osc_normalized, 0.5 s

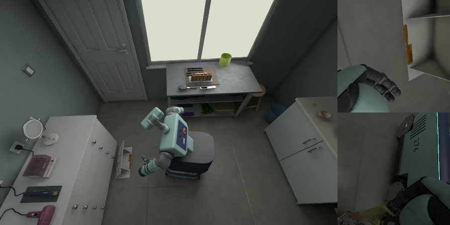R 207 -297 210, 37 -8 -92, -76 55 -35, 0, tips 13 33 104, 19 44 105, 4 46 105. L 500 53 296, 76 -65 3, -15 -13 98, 30, tips 13 -18 104, 18 -60 105, 3 -61 105. Base. Camera 58 531 1996, 10 -56 -82, -99 -12 -4

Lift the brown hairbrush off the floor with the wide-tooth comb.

[0.150, 0.040, 0.149, -0.005, -0.007, -0.015, 1.00, 0.000, 0.000, 0.000, 0.000, 0.000, 0.000, 0.000, 0.000, 0.000, 0.000, 0.000, 0.000, 0.000, 0.000, 0.000, 0.24, 0.000, 0.000, 0.000, 0.000, 0.000, 0.000, 0.000, 0.000, 0.000, 0.000, 0.000, 0.000]
